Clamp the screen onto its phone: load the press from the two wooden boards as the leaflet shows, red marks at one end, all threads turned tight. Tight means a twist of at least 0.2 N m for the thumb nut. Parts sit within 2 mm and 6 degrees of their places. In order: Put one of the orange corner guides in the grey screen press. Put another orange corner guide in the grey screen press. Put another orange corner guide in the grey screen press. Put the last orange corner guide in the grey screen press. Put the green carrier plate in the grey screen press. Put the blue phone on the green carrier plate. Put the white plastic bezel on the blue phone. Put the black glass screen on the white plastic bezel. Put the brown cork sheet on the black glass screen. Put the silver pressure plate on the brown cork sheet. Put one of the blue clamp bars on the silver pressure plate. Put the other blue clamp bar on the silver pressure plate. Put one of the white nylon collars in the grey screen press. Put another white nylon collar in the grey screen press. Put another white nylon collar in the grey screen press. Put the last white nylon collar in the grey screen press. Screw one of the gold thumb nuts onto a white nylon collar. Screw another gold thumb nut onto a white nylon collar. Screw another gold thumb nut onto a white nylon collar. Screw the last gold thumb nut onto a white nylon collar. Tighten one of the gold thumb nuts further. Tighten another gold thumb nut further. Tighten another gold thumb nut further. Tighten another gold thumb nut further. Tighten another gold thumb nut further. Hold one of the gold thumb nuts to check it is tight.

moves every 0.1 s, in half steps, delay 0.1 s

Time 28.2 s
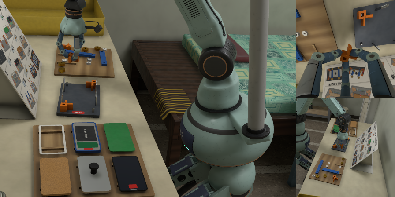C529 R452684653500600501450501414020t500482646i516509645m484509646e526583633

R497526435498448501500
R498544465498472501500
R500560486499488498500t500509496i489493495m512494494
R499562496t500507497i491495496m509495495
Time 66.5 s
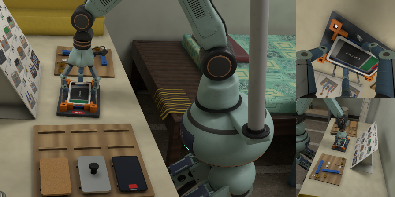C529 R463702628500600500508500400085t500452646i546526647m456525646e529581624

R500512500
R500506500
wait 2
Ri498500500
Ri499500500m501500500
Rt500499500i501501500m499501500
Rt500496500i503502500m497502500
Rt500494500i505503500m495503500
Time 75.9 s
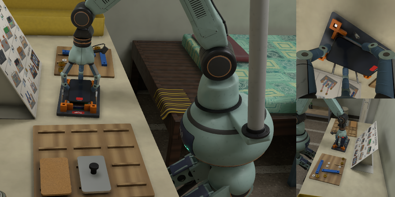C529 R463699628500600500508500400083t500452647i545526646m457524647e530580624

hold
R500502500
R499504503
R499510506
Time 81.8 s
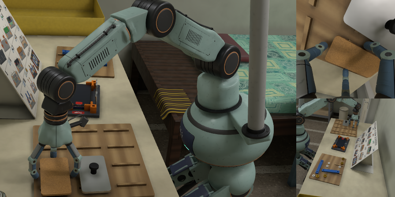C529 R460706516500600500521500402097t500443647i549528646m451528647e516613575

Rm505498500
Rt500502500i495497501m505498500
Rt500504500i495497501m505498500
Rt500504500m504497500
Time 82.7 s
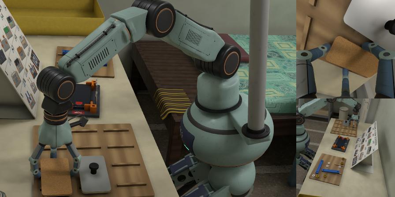C529 R460706516500600500521500402084t500452647i546526647m457524647e516613575

hold
R499474503
R500450510
R500446529500502500500m507497499
R502458552
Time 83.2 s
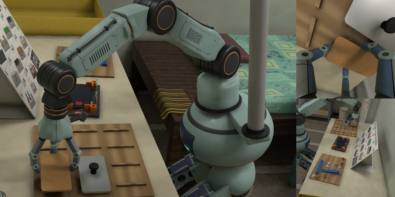C529 R460700517500600500522500402083t500453647i545525647m457525647e517610577

R503470575500502500500
R504478591500504500500i493498499
R502480603t500502500
R502480603502504499500
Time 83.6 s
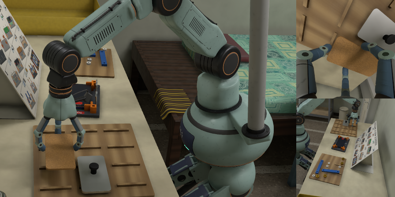C529 R461693533500600500519500402081t500454647i545524647m457524646e520599587

R502480603502504499500i492499500
R502482603m507499500
R502484603502504499500
R503486604
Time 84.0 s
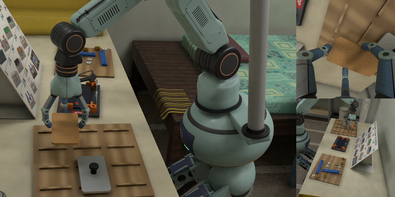C529 R461689555500600499517499401082t500454647i545525647m457524646e525588600

R504488601503504501500
R503490604m508499499
R503492604502504499500
R502496603
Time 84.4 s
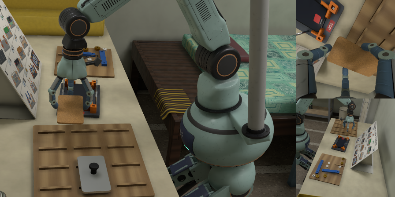C529 R462687578500600500514500401081t500454647i544525647m457524647e531582610

R502498603502504499500t500501499
R501498605
R503498604501504502500
R502500603
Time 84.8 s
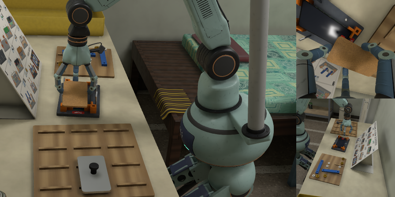C529 R463686601500600499512499401082t500454646i544525647m457524647e535578618

R502502600502504499500t500500501i492499499
R502506588
R502522567
R503540539503502501500t500502500i493496500m506497500
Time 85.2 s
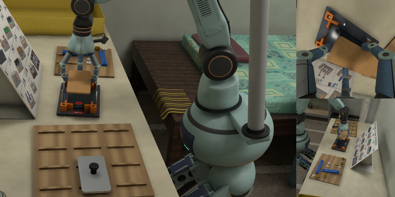C529 R463686622500600499509499400082t500454647i544526647m457524647e537577623

R500556517
R499560506
R500536500i493498499m507498499
hold
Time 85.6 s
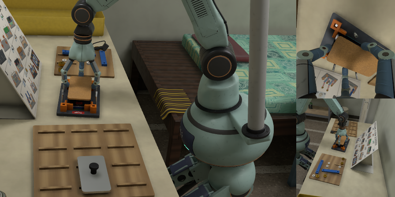C529 R464697628500600500508500400082t500454647i544524647m456523647e531580624

R502500499
hold
R498502501m507499500
R495506503496498498500
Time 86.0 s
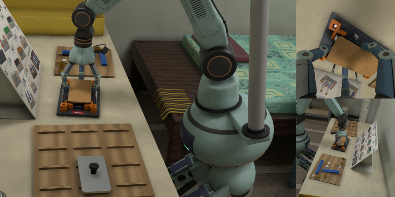C529 R464699628500600500508500400081t500454647i545524646m457523646e530580624

R495510506493498497500
R496514505i493499500
R499516503
R500514500
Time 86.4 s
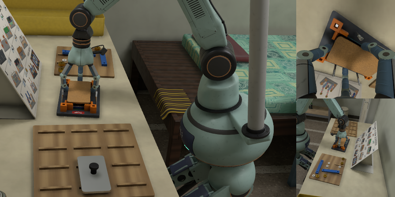C529 R463701629501600497509497400082t500454647i544525646m457524647e528582625

R500512500
R500508500
hold
hold
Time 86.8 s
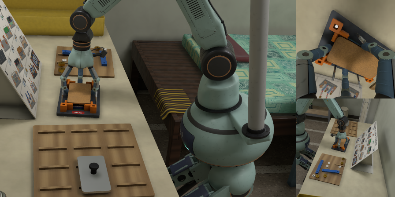C529 R463703629501600497509497400082t500454647i545525646m457523647e527582625

hold
Rt500501500i496499500m503499500
Rt500501500i500500501m500500501
Rt500498500i502501500m498501500
Rt500495500i503502500m496502500
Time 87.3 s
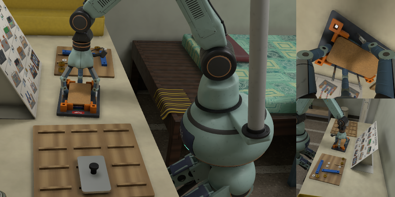C529 R463703629501600497509497400083t500454647i546525647m456523647e527582625

hold
Rm499501500
R500498500t500497500i499500500m500501500
Ri498500500
hold
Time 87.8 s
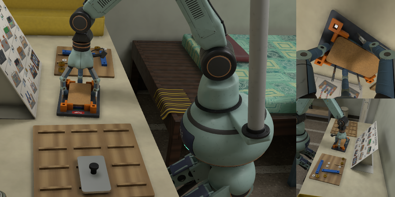C529 R463703629501600497509497400090t500449647i548527647m453525647e527582625

hold
R500482500
R500452500
R501432497
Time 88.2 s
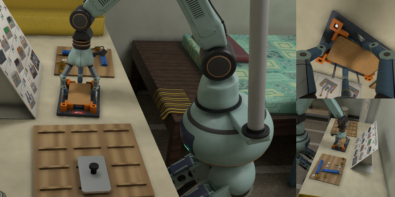C529 R463700629501600497509497400090t500447647i547527647m454526647e528582625

R503428491
R506440474500498500500
R510466450
R515486419500498500500i499500500
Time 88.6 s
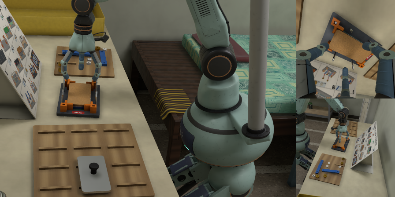C529 R464686624500600497510497401090t500447647i547527647m454526647e536577624

R522496393500496500500
R526500378500496500500
R526500374499496498500
R526502371499496498500
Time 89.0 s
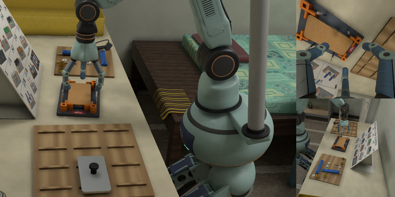C529 R469685601500600499512499401090t500447647i546527647m454526647e540576619

R526504371500496500500
R528506370498496501500
R528508367497496499500
R527508373497496499500
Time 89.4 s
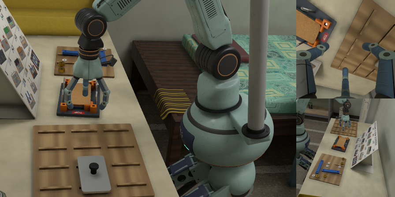C529 R474686573500600500515500401090t500447647i546527647m454526647e538578612

R527510373498496501500
R526510371500496500500
R526512371499496498500
R526514371497496499500
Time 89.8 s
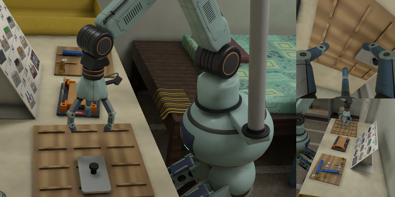C529 R480688544500600501518501402090t500447647i546527647m454526647e534583600

R527512376498496501500
R524510389
R519510410497498499500
R511508442497498499500
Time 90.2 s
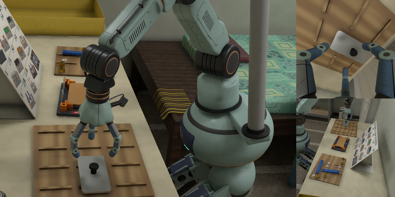C529 R486690519500600501520501402090t500447647i546527647m454526647e532591585

R505504475
hold
hold
hold
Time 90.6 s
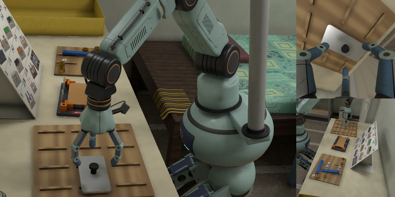C529 R487691514500600500521500402090t500447647i546527647m454526647e531595580

R499510503t500512500i490494500m510495500
R499522503
R501530502t500512500i490494500m510495500
R500532500t500512500i490494500m511494500
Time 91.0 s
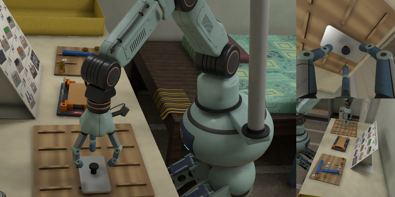C529 R487694514500600500521500402071t500457647i538522647m462522647e531595580

R500528500t500512500i490494500m511494500
R500524500t500508500i489494500m511494500
R500514500t500506500i495497500m505497500
Ri496497500m504498500
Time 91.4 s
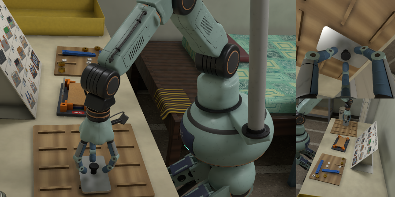C529 R487700514500600500521500402044t500470647i526515647m474515647e529597579

Rt500508498i492495497m509495497
Rt500501500i498499500m502499500
Rt500505500i496498500m504498500
Rm503499501
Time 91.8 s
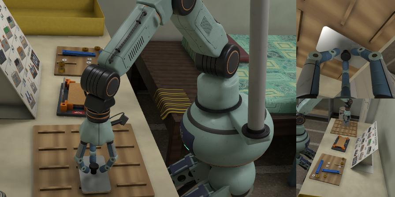C529 R487700514500600500521500402033t500475646i521512646m479512646e529597578

Rt500505500i496498500m504498500
Rt500505500i496498500m504497500
Rt500505500i496498500m504497500
Rt500501500i496498500m502499500
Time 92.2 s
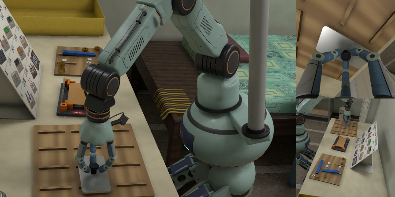C529 R487700514500600500521500402024t500481647i518510646m482510647e529597578

Rt500502499i499499500m502499499
Rt500507497i493496497m508495496
Rt500512495i488493493m514492492
Rt500514493i484491490m517490490
Ri485491491
Rt500509496i490494495m511493494
R498496501
R497474507
R497454517
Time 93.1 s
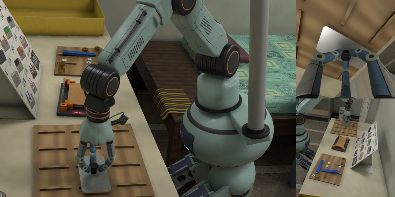C529 R487699514500600500521500402020t500482646i516509646m484509646e529597578

R494454541
R486462565500502500500i489493494m512492494
R480470591502504499500t500511495i487493493m514492493
R476474611502504499500t500512494i486492492m515491492
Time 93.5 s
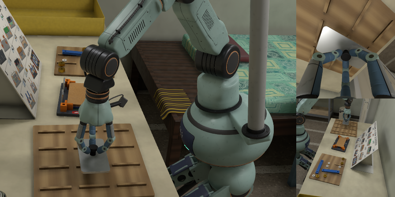C529 R484690525500600499520499402020t500482646i516509646m484509646e532591586

R474474619500504500500t500513494i485491492m516490491
R472474623501504502500
R472478623503504501500
R472480623502504499500
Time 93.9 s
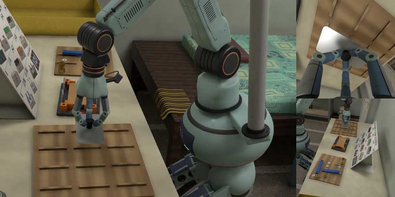C529 R479685551499600499517499401020t500483646i516509646m484509646e535582601

R472482623502506499500
R473484624503506501500
R472488623503504501500
R472492623503504501500
